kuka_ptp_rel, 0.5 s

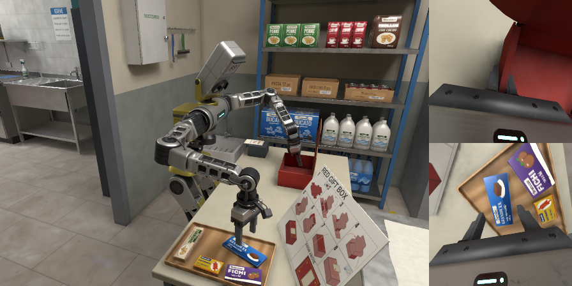R joints 111 84 -121 86 93 -80 22, 383 -534 83, 0 0 -100, -35 -93 0, 69. L joints 99 43 -123 101 71 -53 67, 508 210 29, 34 0 -94, 0 -100 0, 9. Torso joints 376. Base. Camera 542 -1262 700, -32 87 -36, 94 35 0

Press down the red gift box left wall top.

R: PTP_REL {A1 -0.01, A2 -0.10, A3 0.00, A4 -0.07, A5 0.04, A6 -0.03, A7 0.02}
L: PTP_REL {A1 -1.28, A2 -0.40, A3 -0.11, A4 -0.71, A5 -1.03, A6 0.75, A7 0.52}
L: GRIP(7.5)
